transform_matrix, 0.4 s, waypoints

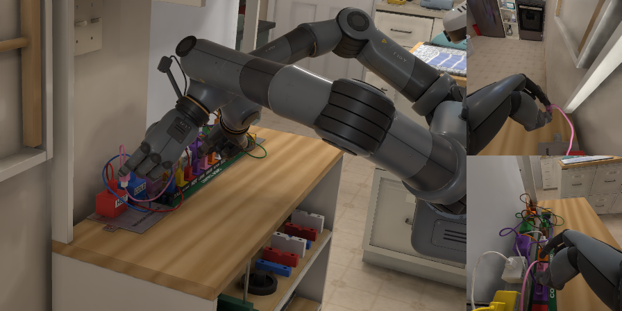R 606 -65 59, 64 -6 -77, -32 -93 -19, 16, tips 17 24 124, 26 70 125, 6 44 74, -13 40 67. L 622 312 147, 64 -5 -77, 17 -96 20, 2, tips 17 -33 123, 25 -59 124, 6 -45 64, -14 -43 57. Base. Camera 134 1359 607, 26 -90 -34, -95 -31 8
right matrix: 0.700 -0.321 0.638 0.606 -0.369 -0.927 -0.062 -0.065 0.612 -0.192 -0.767 0.059; gripper: 0.016; thumb: 0.017 0.024 0.124; index: 0.026 0.070 0.125; middle: 0.006 0.044 0.074; ring: -0.013 0.040 0.067
left matrix: 0.751 0.170 0.638 0.622 0.259 -0.965 -0.048 0.312 0.607 0.201 -0.769 0.147; gripper: 0.002; thumb: 0.017 -0.033 0.123; index: 0.025 -0.059 0.124; middle: 0.006 -0.045 0.064; ring: -0.014 -0.043 0.057
base: 0.000 0.000 0.000

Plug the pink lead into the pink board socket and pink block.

right matrix: 0.699 -0.325 0.637 0.605 -0.373 -0.926 -0.063 -0.064 0.610 -0.194 -0.768 0.059; gripper: 0.018; thumb: 0.017 0.022 0.124; index: 0.025 0.071 0.125; ring: -0.013 0.041 0.067
left matrix: 0.752 0.169 0.637 0.622 0.256 -0.966 -0.046 0.312 0.608 0.198 -0.769 0.147; gripper: 0.000; thumb: 0.022 -0.052 0.117; index: 0.023 -0.041 0.117; ring: -0.013 -0.043 0.057
base: 0.000 0.000 -0.002
